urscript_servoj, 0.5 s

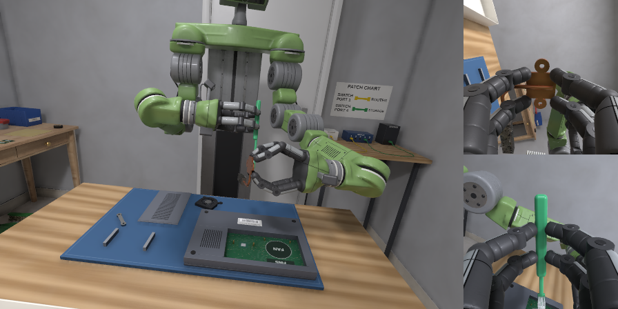R joints 4 -17 88 40 129 -119 37, 490 27 326, -4 100 -7, 91 6 41, 6, tips 18 -10 146, 18 12 146, -18 11 146, -18 -11 145. L joints 8 25 50 14 133 -118 116, 632 20 255, 4 -100 6, -22 6 97, 19, tips 18 17 146, 18 -19 146, -18 -19 146, -18 19 146. Torso joints 683. Base. Camera 1090 -68 426, -95 7 -31, 5 100 7
servoj([0.0626, -0.3029, 1.5405, 0.7043, 2.2558, -2.0856, 0.6447]) # right
rq_move(243) # right
set_thumb([0.018, -0.010, 0.146]) # right
set_index([0.018, 0.012, 0.146]) # right
set_middle([-0.018, 0.011, 0.146]) # right
set_ring([-0.018, -0.011, 0.145]) # right
servoj([0.1343, 0.4298, 0.8711, 0.2414, 2.3263, -2.0577, 2.0228]) # left
rq_move(216) # left
set_thumb([0.018, 0.017, 0.146]) # left
set_index([0.018, -0.019, 0.146]) # left
set_middle([-0.018, -0.019, 0.146]) # left
set_ring([-0.018, 0.019, 0.146]) # left
set_torso([0.683])
set_base([0.000, 0.000, 0.0000])

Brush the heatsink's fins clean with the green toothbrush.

servoj([0.1050, -0.3786, 1.5056, 0.7381, 2.2755, -2.1458, 0.5619]) # right
rq_move(255) # right
set_thumb([0.018, 0.016, 0.131]) # right
set_index([0.018, -0.026, 0.120]) # right
set_middle([-0.018, -0.025, 0.123]) # right
set_ring([-0.018, 0.024, 0.123]) # right
servoj([0.1344, 0.4313, 0.8694, 0.2406, 2.3269, -2.0578, 2.0226]) # left
rq_move(246) # left
set_thumb([0.018, -0.013, 0.129]) # left
set_index([0.018, 0.025, 0.119]) # left
set_middle([-0.018, 0.024, 0.119]) # left
set_ring([-0.018, -0.024, 0.119]) # left
